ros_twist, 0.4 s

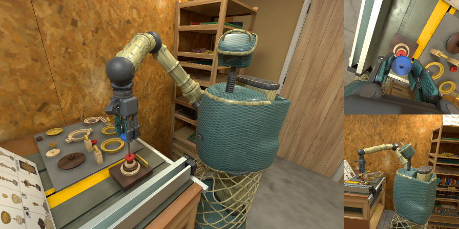R 625 142 1087, -1 -1 -100, 55 -84 0, 47. Base. Camera 658 668 1401, -34 -84 -41, -93 36 4

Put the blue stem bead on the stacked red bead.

twist: {linear: {x: 0.001, y: 0.000, z: -0.051}, angular: {x: -0.02, y: 0.01, z: 0.00}}
gripper: {position: 0.037}
cmd_vel: {linear: {x: 0.000, y: 0.000}, angular: {z: 0.000}}
